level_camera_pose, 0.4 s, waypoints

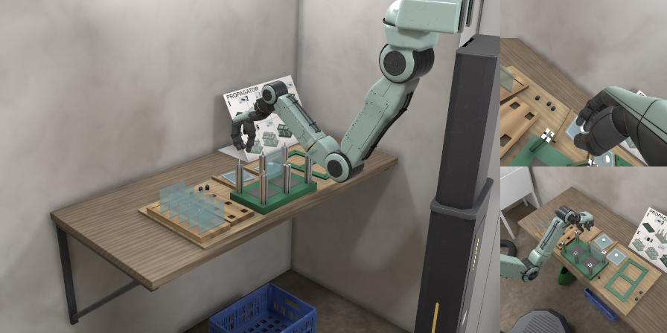R -19 854 2061, 0 100 3, -71 -2 70, 15, tips 19 39 149, 31 73 150, 8 73 150, -13 48 79. Base. Camera 1913, 0 41 91, 100 0 0
R495713765500600503429498570015t500500500i500500500m500500500r500500500 B500500500

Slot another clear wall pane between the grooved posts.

R465716745500600502429499570015i500499500
